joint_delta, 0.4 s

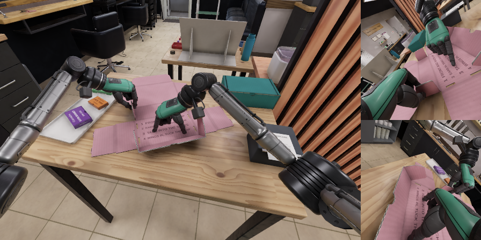R joints 57 20 -42 85 69 -80 -41, 543 -13 14, 2 0 -100, 14 99 1, 67, tips 14 -10 124, 12 98 126, 6 45 63, -10 43 56, -22 42 51. L joints 66 20 -30 57 76 -77 -59, 657 119 41, 8 -16 -98, -31 93 -18, 0, tips 15 -41 123, 17 -52 125, 6 -44 65, -10 -41 57, -22 -41 52. Torso joints 201. Base. Head -6 34. Camera 161 -9 433, 71 -9 -69, -10 -99 2

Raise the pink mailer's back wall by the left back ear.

R486499495482500510480485t501512503i503492502m500500501r500500500l500500500 L444551488649479552512500t504469483i507531482m500499498r499497499l500500500 B500500500
